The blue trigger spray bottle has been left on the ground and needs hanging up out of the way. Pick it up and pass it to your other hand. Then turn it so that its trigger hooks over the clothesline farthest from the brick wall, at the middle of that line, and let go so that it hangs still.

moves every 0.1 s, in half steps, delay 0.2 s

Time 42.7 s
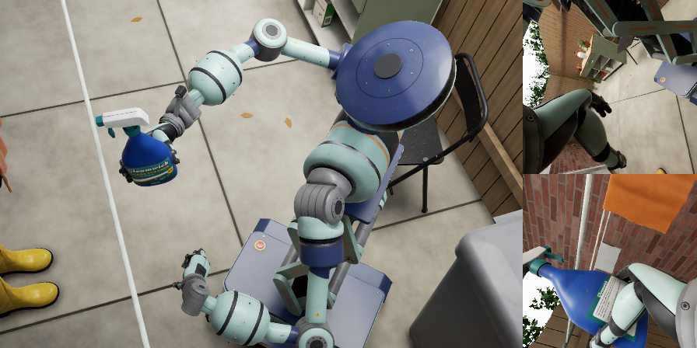C559 R462794429517475405403514479096t515489623i520609623m503598626r487600622e536803537 L483905410450582528451499413080t515500624i523405626m506406625r490460566e571878357

R474506498e493510458
R476502497e492514456
R476504497498500501500
R479508499
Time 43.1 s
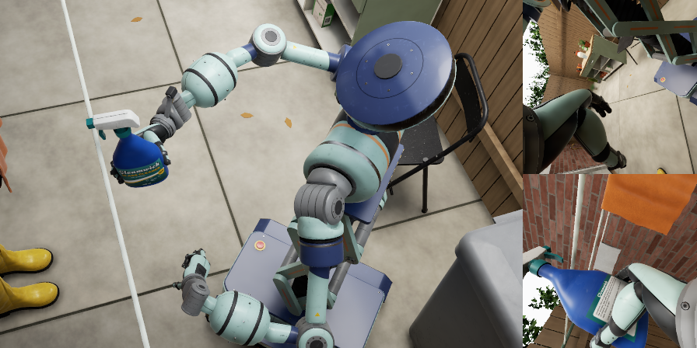C559 R455795429519475405403513478096t515489623i520609623m503598626r487600622e534804531 L483905410450582528451499413080t515500624i523405626m506406625r490460566e571878357

R480508498
R490514495501500502500
R502520493e495540470
R510524492
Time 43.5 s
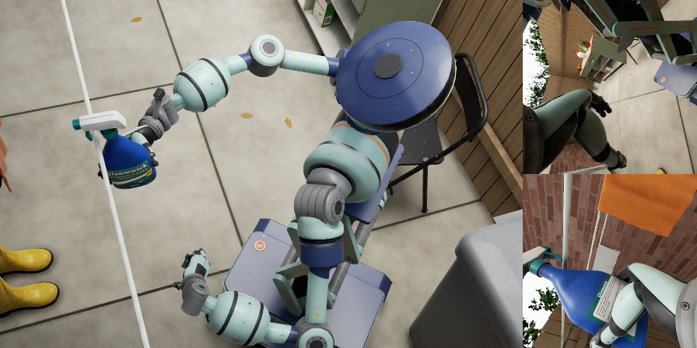C559 R449798429519474405404512477096t515489623i520609623m503598626r487600622e534807524 L483905410450582528451499413080t515500624i523405626m506406625r490460566e571878357

R513526494
R517522493t498537501i500464506m501479499r502488502
R517518493
R515516493
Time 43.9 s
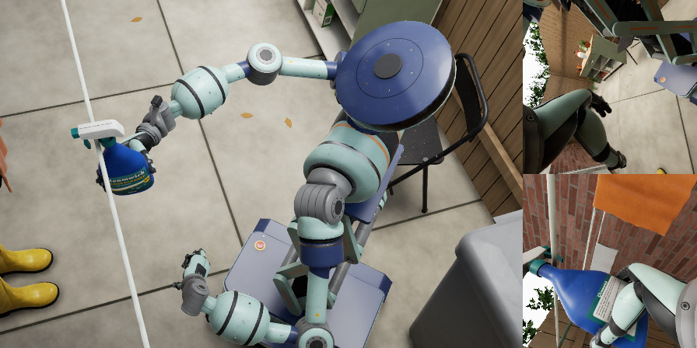C559 R449804427520475405404512477096t515489623i520609623m503598626r487600622e533813524 L483905410450582528451499413080t515500624i523405626m506406625r490460566e571878357

R513514496
R513512496
R512508498
R512504498
